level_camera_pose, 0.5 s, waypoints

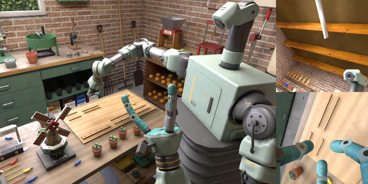R -251 604 1079, -31 86 41, 48 51 -72, 30, tips 0 -23 147, 20 12 147, -20 12 147. L 59 240 435, -21 -82 53, 30 -57 -77, 142, tips 0 82 147, 71 -41 147, -71 -41 147. Base. Camera 813, 2 48 88, 100 -5 0
R437651520469586541548551428030t500500500i500500500m500500500 L515560359479418553530443423142t500500500i500500500m500500500 B500500500

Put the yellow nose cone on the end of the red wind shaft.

R473674552489598516518517403031m500499500 L515560359479417553530444423142
